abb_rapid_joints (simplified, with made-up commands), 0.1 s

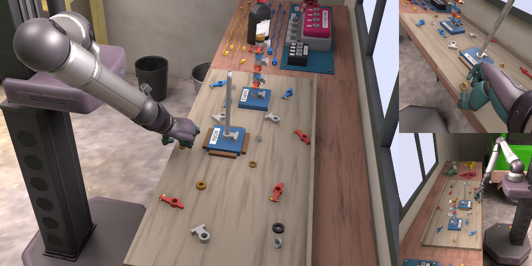R joints 68 70 42 132 -13 -5 -59, 344 31 49, -17 29 -94, 86 52 0, 21, tips 16 22 106, 17 72 107, 6 44 74, -10 40 66, -22 39 60. Torso joints 704. Base. Camera 662 -987 864, -20 78 -59, 97 24 0
MoveAbsJ [68.4,69.9,42.4,131.5,-13.2,-4.6,-58.6], v10, fine, tool0;
g_MoveTo 20.7;
Set_thumb [16.2,22.3,106.3];
Set_index [16.8,72.3,107.3];
Set_middle [6.3,43.8,74.1];
Set_ring [-10.0,40.0,65.9];
Set_little [-21.5,39.0,59.7];
Set_torso [703.9];
Set_base [0.0,0.0,0.0];

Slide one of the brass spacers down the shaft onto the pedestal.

MoveAbsJ [67.8,70.3,42.1,131.2,-13.2,-4.9,-58.5], v30, fine, tool0;
g_MoveTo 20.9;
Set_thumb [16.3,22.2,106.3];
Set_index [16.0,72.4,107.9];
Set_middle [6.3,43.9,74.2];
Set_ring [-10.1,39.4,66.0];
Set_little [-21.2,38.3,59.4];
Set_base [0.0,0.1,0.0];
